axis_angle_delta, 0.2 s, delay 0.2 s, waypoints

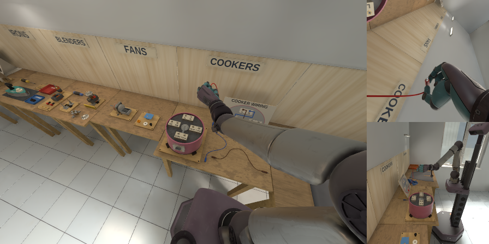R 511 300 438, 100 9 0, -9 99 5, 1, tips 18 35 106, 19 56 108, 7 45 63, -10 43 56, -22 41 51. Base. Camera 9 189 795, 56 28 -78, 45 -89 0

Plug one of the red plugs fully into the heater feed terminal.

position: 3.1 -18.0 -0.9; rotation: 0.01 0.05 -1.00 17.1; gripper: 0.0; thumb: 0.0 0.5 -0.2; index: 0.1 -0.6 -0.3; middle: 0.0 0.0 0.1; ring: 0.0 0.0 0.0; little: 0.0 0.0 0.0
base: 0.0 -0.1 0.0
